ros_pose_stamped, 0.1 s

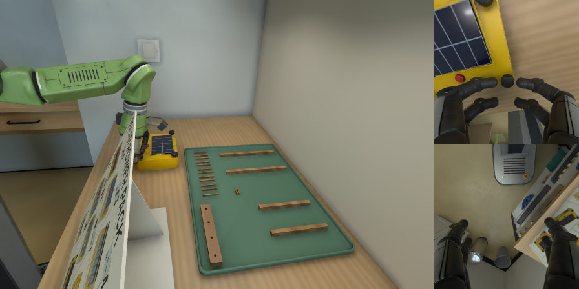R 377 -91 1058, 0 0 -100, 0 100 0, 126, tips 18 -74 147, 18 74 147, -18 74 147, -18 -74 147. L 161 455 847, -12 -10 -99, 66 -75 0, 27, tips 19 22 130, 18 -21 131, -18 -21 130, -18 21 130. Base. Camera 743 175 1237, -58 65 -49, 73 68 5
right_pose: {position: {x: 0.3774, y: -0.0914, z: 1.0577}, orientation: {x: 0.000, y: -1.000, z: 0.000, w: 0.001}}
right_gripper: {position: 0.1261}
right_thumb: {thumb_x: 0.0184, thumb_y: -0.0739, thumb_z: 0.1467}
right_index: {index_x: 0.0184, index_y: 0.0737, index_z: 0.1467}
right_middle: {middle_x: -0.0184, middle_y: 0.0737, middle_z: 0.1467}
right_ring: {ring_x: -0.0184, ring_y: -0.0737, ring_z: 0.1467}
left_pose: {position: {x: 0.1609, y: 0.4546, z: 0.8465}, orientation: {x: 0.934, y: 0.350, z: -0.074, w: 0.027}}
left_gripper: {position: 0.0274}
left_thumb: {thumb_x: 0.0187, thumb_y: 0.0219, thumb_z: 0.1301}
left_index: {index_x: 0.0184, index_y: -0.0215, index_z: 0.1307}
left_middle: {middle_x: -0.0184, middle_y: -0.0207, middle_z: 0.1302}
left_ring: {ring_x: -0.0184, ring_y: 0.0207, ring_z: 0.1302}
base: {forward: 0.0000, left: 0.0000, turn_left: 0.000}

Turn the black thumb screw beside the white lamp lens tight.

right_pose: {position: {x: 0.3774, y: -0.0914, z: 1.0577}, orientation: {x: 0.000, y: -1.000, z: 0.001, w: 0.001}}
right_ring: {ring_x: -0.0184, ring_y: -0.0736, ring_z: 0.1467}
left_pose: {position: {x: 0.1653, y: 0.4507, z: 0.8466}, orientation: {x: 0.871, y: 0.484, z: -0.069, w: 0.038}}
left_gripper: {position: 0.0275}
left_thumb: {thumb_x: 0.0187, thumb_y: 0.0218, thumb_z: 0.1301}
left_index: {index_x: 0.0184, index_y: -0.0213, index_z: 0.1304}
left_middle: {middle_x: -0.0184, middle_y: -0.0208, middle_z: 0.1299}
left_ring: {ring_x: -0.0184, ring_y: 0.0208, ring_z: 0.1299}
base: {forward: 0.0000, left: 0.0001, turn_left: 0.000}
